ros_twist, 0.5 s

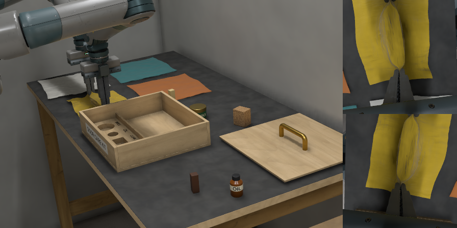R 468 2 36, 0 0 -100, 100 -1 0, 3. L 474 187 36, 0 0 -100, -100 1 0, 3. Base. Camera -74 -1775 741, 38 85 -38, 90 -44 -9

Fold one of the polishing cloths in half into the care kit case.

right_twist: {linear: {x: 0.003, y: -0.001, z: 0.104}, angular: {x: 0.01, y: 0.00, z: -0.01}}
right_gripper: {position: 0.000}
left_twist: {linear: {x: -0.001, y: 0.000, z: 0.104}, angular: {x: -0.01, y: 0.00, z: -0.02}}
left_gripper: {position: 0.000}
cmd_vel: {linear: {x: 0.000, y: 0.000}, angular: {z: 0.000}}
